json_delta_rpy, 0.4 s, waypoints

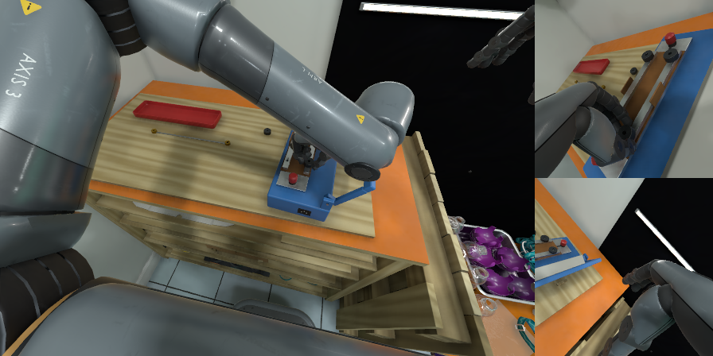R 523 -303 320, 0 0 -100, 97 26 0, 96, tips 17 -13 122, 29 106 123, 6 107 125, -18 107 121. L 472 -23 110, 0 0 -100, -60 -80 0, 18, tips 16 -29 123, 25 -65 125, 6 -63 124, -14 -42 56. Base. Camera 123 14 481, 59 12 -80, 19 -98 0

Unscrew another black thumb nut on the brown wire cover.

{"right": {"position": {"x": -0.3, "y": 0.3, "z": 0.2}, "thumb": {"thumb_x": -0.1, "thumb_y": 0.1, "thumb_z": 0.0}, "index": {"index_x": 0.0, "index_y": -0.1, "index_z": 0.0}, "middle": {"middle_x": 0.0, "middle_y": -0.1, "middle_z": 0.0}, "ring": {"ring_x": 0.0, "ring_y": -0.1, "ring_z": 0.0}}, "left": {"position": {"x": 0.3, "y": 0.1, "z": 0.8}, "rotation": {"roll": -0.1, "pitch": 0.2, "yaw": -43.2}, "grip": 0.30, "thumb": {"thumb_x": 0.5, "thumb_y": 4.8, "thumb_z": 0.0}, "index": {"index_x": 0.0, "index_y": -4.1, "index_z": 0.0}, "middle": {"middle_x": 0.0, "middle_y": -4.7, "middle_z": 0.1}, "ring": {"ring_x": 0.0, "ring_y": 1.0, "ring_z": 5.0}}}
